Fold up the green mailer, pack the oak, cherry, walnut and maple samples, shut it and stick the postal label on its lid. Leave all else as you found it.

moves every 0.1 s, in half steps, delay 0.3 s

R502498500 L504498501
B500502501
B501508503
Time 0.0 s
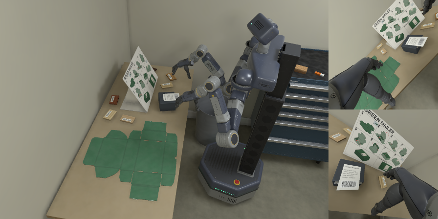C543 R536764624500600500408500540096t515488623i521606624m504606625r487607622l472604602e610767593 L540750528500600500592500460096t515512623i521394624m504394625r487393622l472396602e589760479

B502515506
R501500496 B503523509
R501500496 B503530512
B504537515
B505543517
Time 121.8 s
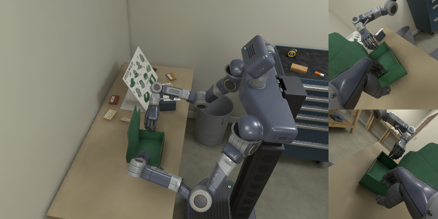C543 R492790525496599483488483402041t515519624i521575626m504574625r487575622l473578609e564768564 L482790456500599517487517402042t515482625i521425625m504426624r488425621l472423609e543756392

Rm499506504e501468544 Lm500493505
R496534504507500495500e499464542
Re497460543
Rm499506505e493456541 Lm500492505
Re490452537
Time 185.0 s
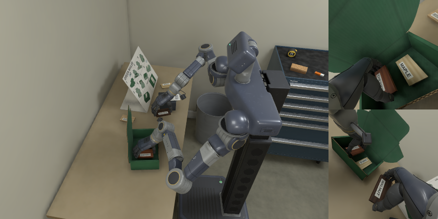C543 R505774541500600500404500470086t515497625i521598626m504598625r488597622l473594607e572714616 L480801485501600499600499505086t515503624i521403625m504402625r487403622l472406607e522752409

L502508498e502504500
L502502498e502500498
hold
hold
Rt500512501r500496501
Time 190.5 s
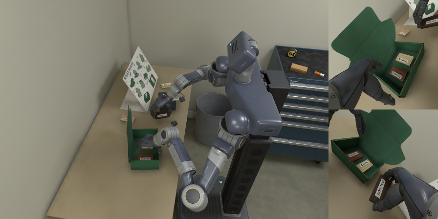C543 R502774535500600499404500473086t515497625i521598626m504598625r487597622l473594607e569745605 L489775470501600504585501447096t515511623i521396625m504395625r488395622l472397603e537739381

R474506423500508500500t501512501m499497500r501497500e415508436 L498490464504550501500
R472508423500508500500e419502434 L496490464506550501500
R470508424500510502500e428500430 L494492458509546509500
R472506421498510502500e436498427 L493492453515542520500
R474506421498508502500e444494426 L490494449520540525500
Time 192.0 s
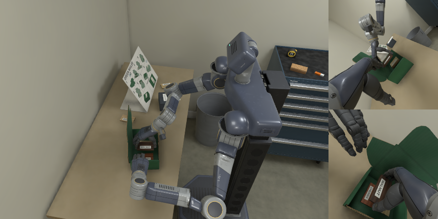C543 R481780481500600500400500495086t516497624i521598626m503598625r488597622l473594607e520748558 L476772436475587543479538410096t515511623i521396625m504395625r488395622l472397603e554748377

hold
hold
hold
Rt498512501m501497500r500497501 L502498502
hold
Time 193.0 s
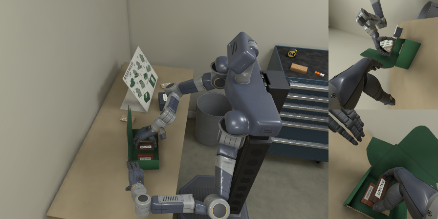C543 R481780481500600500400500495086t514497624i521598626m504598625r488597622l473594607e520748559 L466776430447570547478543412096t515511623i521396625m504395625r488395622l472397603e560757383

hold
R501526504
R497554505
R497564505
R498564502e517520503
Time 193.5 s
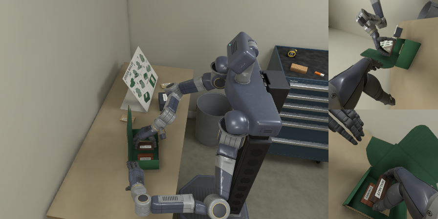C543 R481780481500600500400500495086t514497625i521598626m504598625r488598622l473594607e520748559 L466776430447570547478543412096t515511623i521396625m504395625r488395622l472397603e560757383

R500564502e514518502
R502560502e516518500
R502546502e512514498
R502528502 L502498502
R502516502t501512501
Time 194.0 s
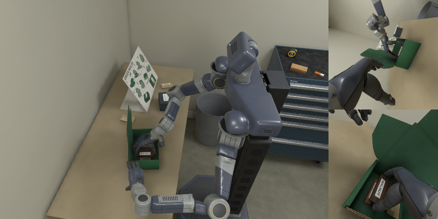C543 R480797482500600500400500495086t515497625i521598626m504598625r488598622l473594607e525754560 L466776430447570547478543412096t515511623i521396625m504395625r488395622l472397603e560757383

R502508502
hold
hold
hold
hold
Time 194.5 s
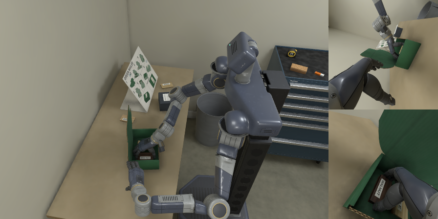C543 R480805482500600500400500495086t515497625i521598626m504598625r488598622l473594607e528756560 L466776430447570547478543412096t515511623i521396625m504395625r488395622l472397603e560757383

hold
L503496506
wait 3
Rt500506501i500497501m500498500r500499500 Lt500487501i500508500m500509500r500507500l500506503
Rt499500500i500499500m500499500r500500501 Lt500483501i500512500m500512500r500511500l501509505
Rt500498500i500501500m500502500r500502500l500502500 Lt500485501i500512500m500512500r500511500l501510505
Rt500497500i500503500m500503500r500503500 Lt500487500i500512500m500512500r500511500l500511503
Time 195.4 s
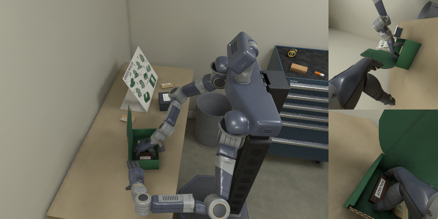C543 R480805482500600500400500495086t515497625i521598626m504598625r488598622l473594607e528757560 L466775430447570547478543412096t515511623i521396625m504395625r488395622l472397603e560757383

Rt500497500i500502500m500505500r500504500l501502499 Lt500486500i500513500m500512500r500511500l500510502
Rt500495499i500505499m500506500r500506500l500506497 Lt500488500i500513500m500512500r500511500l500512501
Ri500503499l499510495 Lt500495500i500506500m500512500r500511500
Rt500497499r500503499l499507496 Lt500498500i500505500m500505500r500506500
Lt500498500i500503500m500505500r500505500l499499499
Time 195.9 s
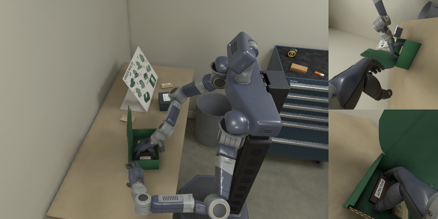C543 R480805482500600500400500495093t515493624i521602626m504601625r488601622l473596606e528757560 L466775430447570547478543412060t515489624i521415625m504413625r488411622l473415610e560757383

Lt500493499i500505500m500501500r500504500l499501499
Rl500498501 Lt500499500i500502500m500502500
Rl500498502 Lt500492499i500505500m500503500
Lt500502500i500499500m500501500
hold
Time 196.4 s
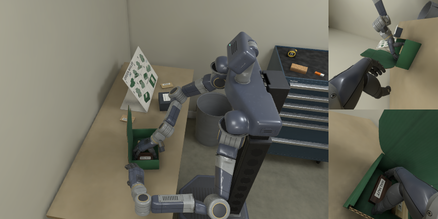C543 R480805482500600500400500495096t515489623i521604625m504605625r487606622l472604602e528757560 L466775430447570547478543412042t515481624i521425625m504424625r488422622l472421609e560757383

Rl500501499
hold
hold
hold
hold
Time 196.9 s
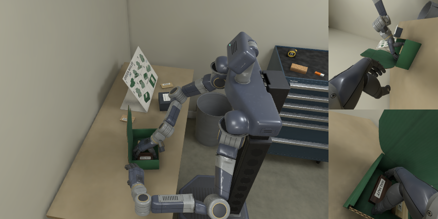C543 R480805482500600500400500495096t515489623i521604625m504605625r487606622l472602603e528757560 L466775430447570547478543412040t515480624i521425625m504425625r488424622l472422609e560757383

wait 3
R502480502
R504444501
R505416503
R507410503e471466496
R514418510500494500500e477466510
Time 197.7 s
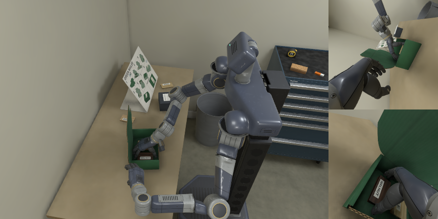C543 R480802482500600500400500495096t515489623i521604625m504605625r487606622l472604602e527756560 L466776430447570547478543412041t515481624i521425625m504425625r488424622l472422609e560757383

R526430524500480500500
R531446544498468498500
R530464560496458499500
R521478568496452499500
R509486571496450499500e559486594
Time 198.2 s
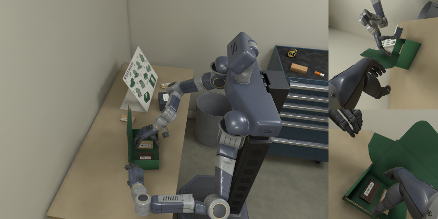C543 R484781485499600500401499485096t515489623i521604625m504605625r488606621l472604602e523749564 L466776430447570547478543412041t515481624i521425625m504425625r488424622l472422609e560757383

R501488573496452499500e560478588
R497490573496452499500
R498490575496450499500
R497488575496450499500
R499488557496462501500
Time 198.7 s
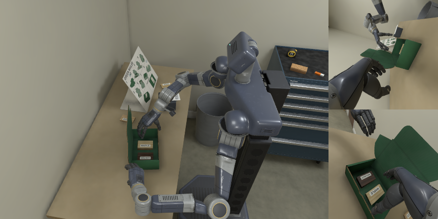C543 R487775504501600496417499444096t515489623i521604625m504605625r488606621l472604602e537747588 L466775430447570547478543412041t515481624i521425625m504425625r488424622l472422609e560757383

R500494526
R501500506500496500500
R502500500
hold
hold
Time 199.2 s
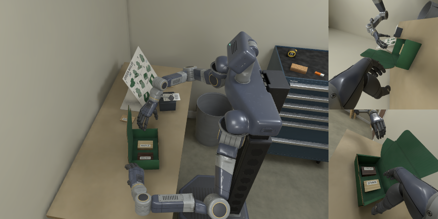C543 R486773517503600494438497421096t515489623i521604625m504605625r488606621l472604602e548743599 L466775431447570547478543412041t515481624i521425625m504425625r488424622l472422609e560757383

hold
R501496532498480500500t500503501i500498501m500497501r500498500l500500501
R500492563496458499500t500514501i500487501m500489500r500490500l500494504
R494490576494452501500t500515501i500486501m500487500r500488500l500492505
R489490573492452503500t500512500i500489500m500488500r500488500
R485490561488456512500t500510499i500491499m500488500r500488500l500491504e503498504
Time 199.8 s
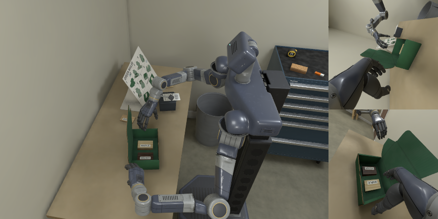C543 R486773520504600494443497418096t515489623i521604625m504605625r488605622l472604602e549743600 L466775430447570547478543412041t515481624i521425625m504425625r488424622l472422609e560757383

R485492549483460521500t500513500i500490500m500488500r500488500l500488503e508508499
R483496547479464523500t500513500i500489500m500488500r500488500l500488502e505514493
R481498547479464523500t500505500i500494500m500490500r500490500l500488500
R477500546479462523500t500503500i500495500m500495500r500495500l500497499
R475500544480462525500t500498500i500499500m499500500r500496500l500497500
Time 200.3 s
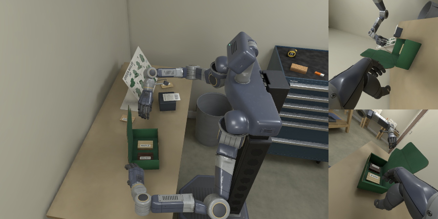C543 R483771537499599485483485403061t515510624i521585625m504585625r488586622l473590609e552742602 L466775431447570547478543412041t515481624i521425625m504425625r488424622l472422609e560757383

R472502541480468525500t500508499i500495499m500499499
R468506539480474527500t500502500i500498500m500498500
R463512536481492533500t500508499i500495499l500499500 L498498510
R458518531480510540500t501516497i499490499m500494500 L495498523
R459520525480518540500t500498500i500501500m500500501e519532489 L494498527
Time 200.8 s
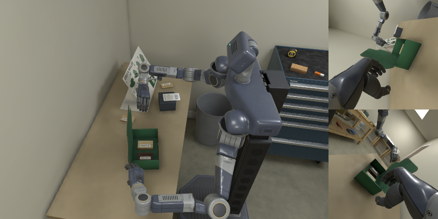C543 R475771548486592462521465408046t515517624i521577625m504577625r488576622l473579609e548744598 L466775431447570547478543412041t515481624i521425625m504425625r488424622l472422609e560757383

R459520510481518537500m500501500e514532486 L492498528
R462514480488512524500i500506501e497524480 L492500526
R468506452e482512478 L493500523
R482500462500500502500e484502486 L496500513
R498500484e493500497
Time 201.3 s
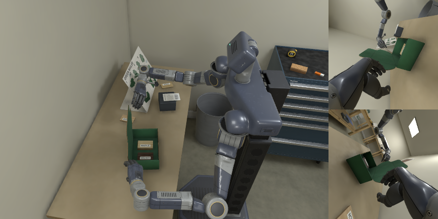C543 R464774555458575449530458414031t516526623i521571625m504573625r488575622l473578609e549750594 L464775435447570547478543412041t515481624i521425625m504425625r488424622l472422609e557757384

hold
L504496501
R502498502
hold
L500500498
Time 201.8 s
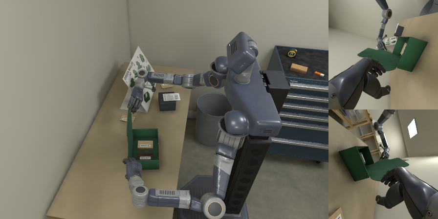C543 R458776548451570448530457415042t515518624i521575626m504575625r488575622l473578609e547752592 L463776439447570547478543412041t515481624i521425625m504425625r488424622l472422609e556758384

L502500498
hold
hold
L502500500
hold
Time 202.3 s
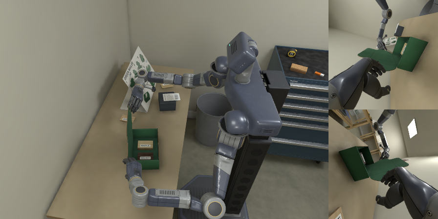C543 R458775548451570448530457415042t515518624i521575626m504575625r488575622l473578609e547752592 L463776439447570547478543412041t515481624i521425625m504425625r488424622l472422609e556758384

R501498496 L501498504
R502498486 L502498512
R505498481 L502498516
R508498487 L506498515
R511500492r500501500 L512498510m500499500
R515500490 L516500512
R519500489 L518500511500502500500r500496500
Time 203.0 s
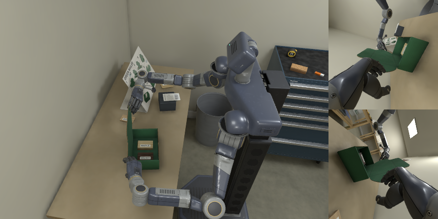C543 R458775546451570448530457415042t515518624i521575626m504575625r488575622l473578609e547753591 L463776441447570547478543412041t515481624i521425625m504426625r488425622l472422609e556758385

R523502490m500502501r500505501 L520502513m500497501r500494500e512502498
R526502488m500503501r500507501 L526502514m500496501r500492500e518504499
R534502485r500508501 L535502519r500491501e523508503
R543502477m500504501r500510501 L541502528m500495501r500489501e527512506
R548504468m500505501r500511501 L544502538r500488501e530516510
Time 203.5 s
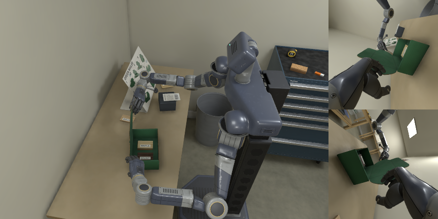C543 R462775545450569448529457415041t515518624i521575626m504573625r488571621l473578609e551755591 L466775442446570548478543412040t515481624i521425625m504427625r487430621l472422609e559760385

R544504459r500510501 L541502542m499496501r500490501e526516512
R537500454m499500500r500507501 L534500547m499500500e520514511
R529498451m500498500 L524498549m500502500e510510511
R519498455r500503500 L515498544r500498500e500508510
R511500464r500501500 L507498535r500499500e495504507
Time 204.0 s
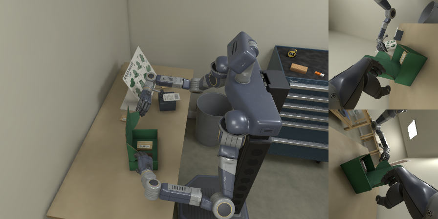C543 R472775540451569448530457415043t515518624i521575626m504577626r488578622l473578609e561761590 L476776449447570548478543413043t515481624i521425625m504422626r488422621l472422609e568764388

R505500477r500500499 L504500524r499500500
R502500490r500499499 L502500512r500501500
Rr500498500
Rr500498500 Lr501502500
hold
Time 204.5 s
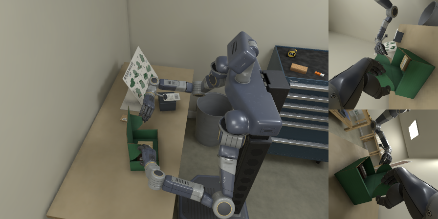C543 R476775529451570448530457415042t515518624i521575626m504575626r488580622l473578609e564764587 L479776459447570548478543412042t515481624i521425625m504424626r487420622l472422609e568766390

Rr500499500 Lr500502500
Rr500499500
hold
Rr499499500 Lr500501500
hold
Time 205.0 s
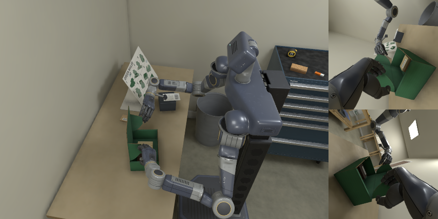C543 R476776529451570448530457415042t515518624i521575626m504575626r488577622l473578609e563764587 L479776460447570548478543412042t515481624i521425625m504424626r488423622l472422609e568766390

hold
Rr500501500
Lr499499499
R497498519 L499500482
R490498554 L496500448
